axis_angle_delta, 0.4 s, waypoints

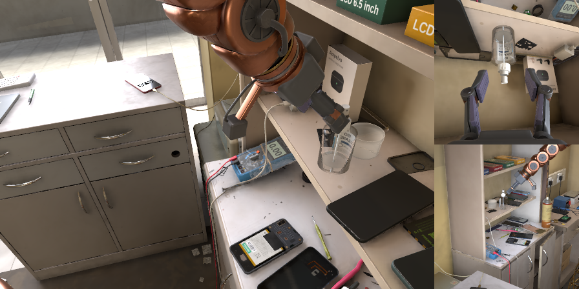R 589 -260 1020, 58 -30 -76, 46 89 0, 58. Camera 198 -353 1266, 64 47 -61, 54 -84 -8

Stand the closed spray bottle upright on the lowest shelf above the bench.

position: -5.8 5.4 1.4; rotation: 0.54 0.83 0.11 0.2; gripper: 6.0
